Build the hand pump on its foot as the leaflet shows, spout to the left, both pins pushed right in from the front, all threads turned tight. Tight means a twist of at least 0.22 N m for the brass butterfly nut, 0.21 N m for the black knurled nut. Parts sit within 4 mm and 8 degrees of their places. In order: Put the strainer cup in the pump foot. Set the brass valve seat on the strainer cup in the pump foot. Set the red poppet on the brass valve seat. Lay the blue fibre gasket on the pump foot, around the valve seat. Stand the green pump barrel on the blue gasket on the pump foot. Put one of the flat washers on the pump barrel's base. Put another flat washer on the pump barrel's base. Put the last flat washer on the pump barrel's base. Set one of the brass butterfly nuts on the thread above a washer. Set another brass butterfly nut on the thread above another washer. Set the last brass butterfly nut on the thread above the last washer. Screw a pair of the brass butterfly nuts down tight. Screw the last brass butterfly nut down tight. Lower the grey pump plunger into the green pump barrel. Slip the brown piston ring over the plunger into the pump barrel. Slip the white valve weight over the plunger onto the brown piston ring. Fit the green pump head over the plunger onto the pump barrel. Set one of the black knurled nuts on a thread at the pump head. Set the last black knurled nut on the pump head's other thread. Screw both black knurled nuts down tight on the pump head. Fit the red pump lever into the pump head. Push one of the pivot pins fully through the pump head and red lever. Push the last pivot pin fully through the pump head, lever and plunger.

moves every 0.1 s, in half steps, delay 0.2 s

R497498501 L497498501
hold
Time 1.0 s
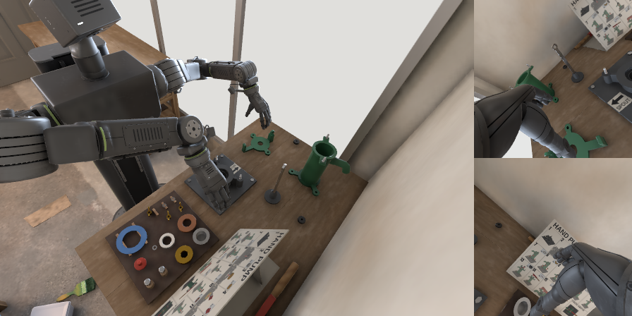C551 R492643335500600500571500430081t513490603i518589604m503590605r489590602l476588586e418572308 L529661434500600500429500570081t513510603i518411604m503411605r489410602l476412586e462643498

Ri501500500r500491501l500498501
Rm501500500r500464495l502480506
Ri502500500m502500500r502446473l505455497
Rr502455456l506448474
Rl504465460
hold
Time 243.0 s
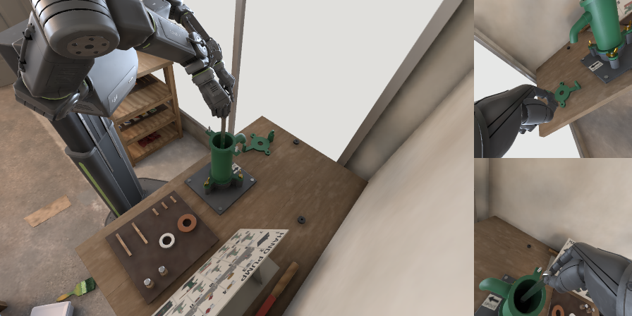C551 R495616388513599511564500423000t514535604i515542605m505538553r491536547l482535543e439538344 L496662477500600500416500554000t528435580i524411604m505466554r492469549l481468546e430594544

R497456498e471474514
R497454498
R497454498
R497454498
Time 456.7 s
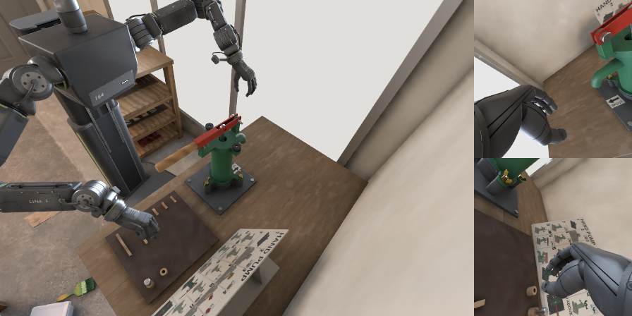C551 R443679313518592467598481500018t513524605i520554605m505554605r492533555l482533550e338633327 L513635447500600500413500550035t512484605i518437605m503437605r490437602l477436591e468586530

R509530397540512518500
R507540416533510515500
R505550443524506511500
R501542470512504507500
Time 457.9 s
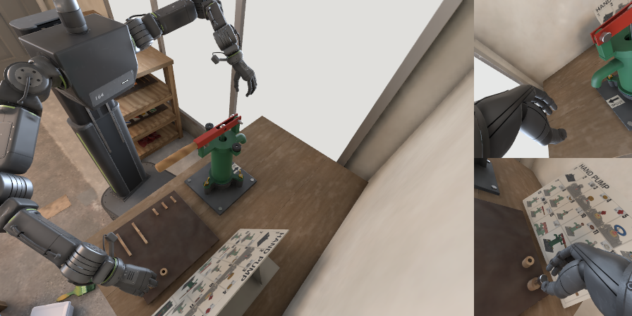C551 R444692288500600500599500485018t513524605i520554605m505554605r492533555l482533550e358637326 L513635447500600500413500550035t512484605i518437605m503437605r490437602l477436591e468586530

R496528502
R497526501
R498518503
hold
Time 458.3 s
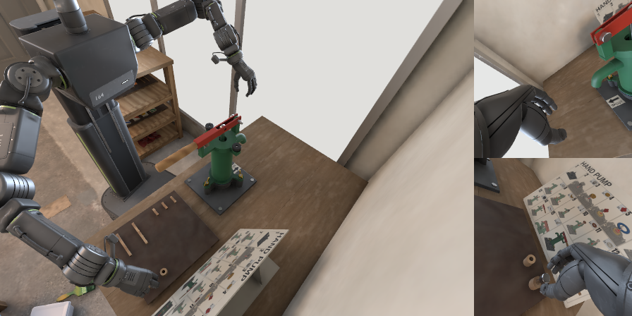C551 R444694287500600500599500485026t513520605i520559605m505559605r492533555l482533550e358638327 L513635447500600500413500550035t512484605i518437605m503437605r490437602l477436591e468586530

hold
hold
hold
hold
hold
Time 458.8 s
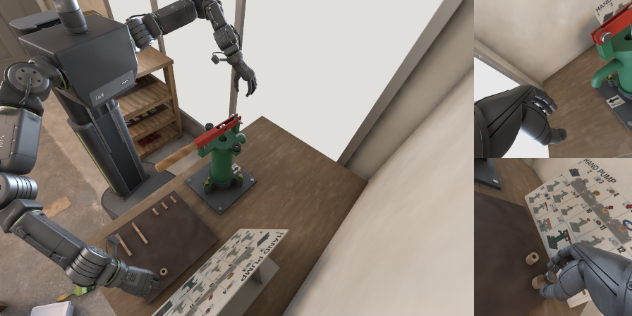C551 R444697288500600500599500485029t513518605i520560605m505560606r492533555l482533550e359639327 L513635447500600500413500550035t512484605i518437605m503437605r490437602l477436591e468586530

R501498503
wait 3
Rt500505500i500497500m500497500
Rt500507500i500495500m500494500
Ri500495500
Rt500506500i500494500m500494500
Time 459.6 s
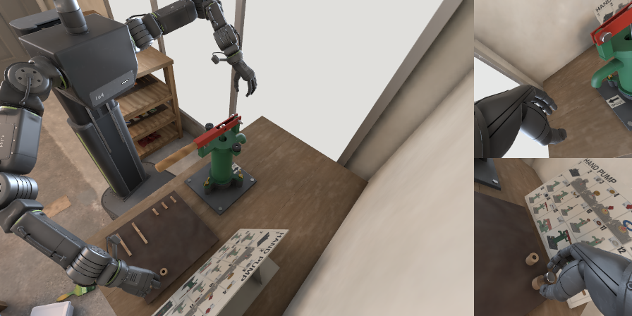C551 R445697288500600500599500485028t513519605i520560605m505560606r492533555l482533550e359639327 L513635447500600500413500550035t512484605i518437605m503437605r490437602l477436591e468586530

Rt500505500i500494500m500494500
Rt500505500i500494500m500494500
Rt500501500i500494500m500499500
Rt500508497i500497499m500497498
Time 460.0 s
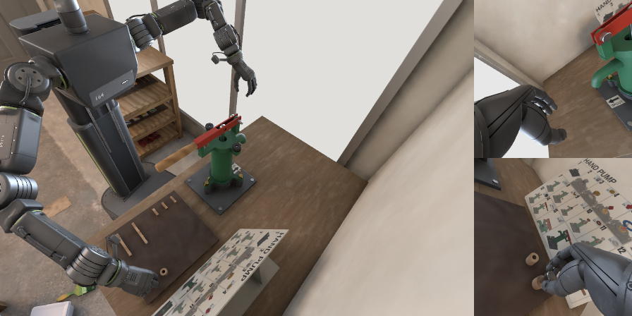C551 R445697288500600500599500485015t513526605i520554606m505554606r492533555l482533550e359639327 L513635447500600500413500550035t512484605i518437605m503437605r490437602l477436591e468586530

Rt501516495i499495498m500494497r500500498l500500498
Rt502519493i499495497m500492496l501500498
Rt501514496i499495498m500493497r500500497
Rt501513496l501501498
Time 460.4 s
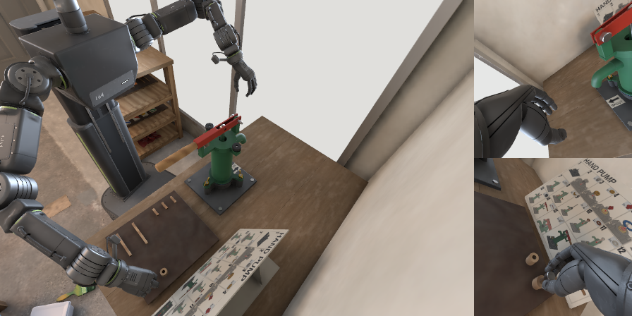C551 R445697288500600500599500485012t513527605i520550606m505552606r492533555l482533550e359639327 L513635447500600500413500550035t512484605i518437605m503437605r490437602l477436591e468586530

Rt501512496r500500498
Rr500500498l500500498
hold
Rt501513496r500500498l500500498
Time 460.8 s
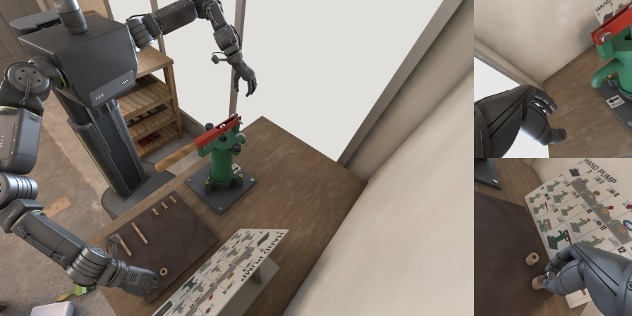C551 R445697288500600500599500485011t513528605i520551605m506552606r492534552l483534547e359639327 L513635447500600500413500550035t512484605i518437605m503437605r490437602l477436591e468586530

hold
R499486502r500500498l500500498
R499466502
R500446507498500499500
R504438521493498496500i499494498r500501499l500501499
R515442546485494494500t502515495m499492497
